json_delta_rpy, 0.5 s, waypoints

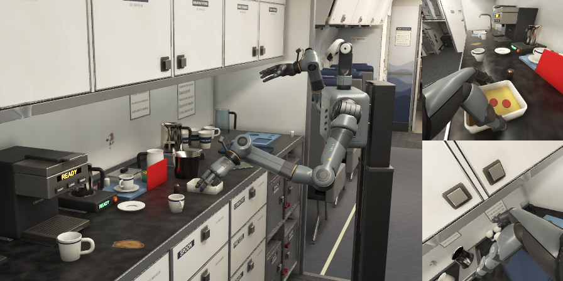R 372 -298 412, 81 43 -40, 46 -89 -2, 96, tips 17 -13 122, 29 106 124, 6 107 125, -18 107 121. L 655 348 33, 55 -18 -82, -31 -95 0, 89, tips 17 5 123, 29 -101 124, 6 -100 124, -13 -40 67. Base. Camera 536 2420 664, 5 -98 -21, -100 -5 0

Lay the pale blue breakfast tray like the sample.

{"right": {"position": {"x": -0.3, "y": 0.3, "z": 0.2}}, "left": {"position": {"x": -2.0, "y": -0.1, "z": 16.0}, "rotation": {"roll": 0.2, "pitch": -0.3, "yaw": -0.4}, "grip": 0.73, "thumb": {"thumb_x": 1.7, "thumb_y": -35.1, "thumb_z": 1.1}, "index": {"index_x": -1.2, "index_y": 19.5, "index_z": 2.4}, "middle": {"middle_x": 0.0, "middle_y": 19.1, "middle_z": 0.0}, "ring": {"ring_x": -0.1, "ring_y": -0.1, "ring_z": -5.7}}}
